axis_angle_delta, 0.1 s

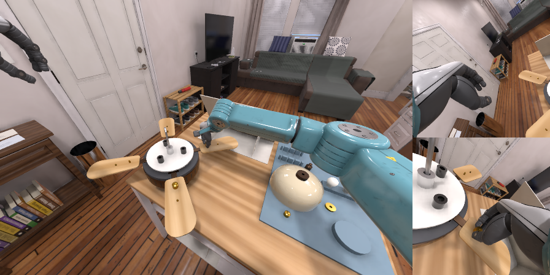R 626 -1 146, 0 -1 -100, 94 34 0, 11, tips 16 32 124, 21 59 125, 4 59 125. L 507 388 466, 34 1 -94, -94 -5 -34, 26, tips 15 -26 124, 21 -68 125, 5 -68 125. Base. Head 0 39. Camera 174 0 544, 78 0 -63, 0 -100 0

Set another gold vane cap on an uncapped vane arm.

right position: 0.0 0.0 -0.4; gripper: 0.0; thumb: 0.0 1.0 -0.3; index: 0.0 -0.5 -0.2; middle: 0.0 -0.5 -0.2
left position: 0.0 0.0 0.0; gripper: 2.6; thumb: 0.0 0.0 0.0; index: 0.0 -0.1 0.0; middle: 0.0 0.1 0.0
base: 0.0 0.0 0.0
head: -0.1 0.1
